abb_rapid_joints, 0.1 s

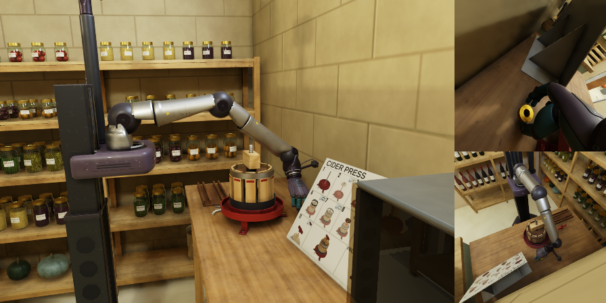R joints -1 84 1 43 -44 62 116, 702 -103 22, 0 0 -100, -1 -100 0, 41, tips 15 19 124, 24 74 125, 6 75 125, -10 41 66, -22 39 60. Torso joints 813. Base. Camera 199 -1204 515, 19 96 -20, 98 -20 -3
MoveAbsJ [-0.6,84.2,0.6,43.4,-43.8,61.7,115.9], vmax, fine, tool0;
g_MoveTo 40.7;
Set_thumb [15.0,18.7,124.4];
Set_index [24.0,74.4,125.5];
Set_middle [6.4,74.6,125.2];
Set_ring [-10.0,40.6,66.1];
Set_little [-21.7,39.3,60.0];
Set_torso [813.5];
Set_base [0.0,0.0,0.0];

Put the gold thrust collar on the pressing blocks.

MoveAbsJ [-0.7,85.2,0.5,42.6,-43.8,61.5,116.0], vmax, fine, tool0;
g_MoveTo 33.3;
Set_thumb [16.0,25.7,123.4];
Set_index [23.0,70.4,124.5];
Set_middle [6.4,71.5,124.3];
Set_ring [-10.0,40.6,64.1];
Set_little [-20.6,39.3,58.0];
